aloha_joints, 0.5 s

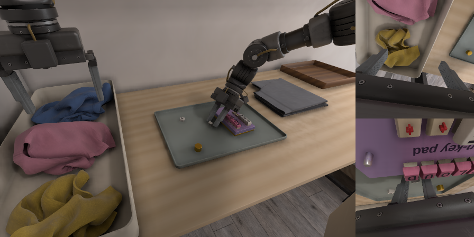R joints 90 71 -120 88 -41 33 33, 467 -454 21, 11 58 -80, -98 18 0, 27. L joints 120 -11 -117 70 -70 39 150, 550 -35 252, 0 0 -100, -36 -93 0, 110. Torso joints 688. Camera 192 21 423, 56 -58 -59, -71 -70 1
[2.096, -0.197, -2.037, 1.214, -1.214, 0.680, 2.612, 1.00, 1.574, 1.242, -2.100, 1.538, -0.710, 0.569, 0.583, 0.25, 0.688]

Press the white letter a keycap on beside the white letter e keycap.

[2.094, -0.196, -2.038, 1.215, -1.213, 0.678, 2.611, 1.00, 1.740, 1.185, -2.144, 1.702, -0.919, 0.283, 0.719, 0.25, 0.689]
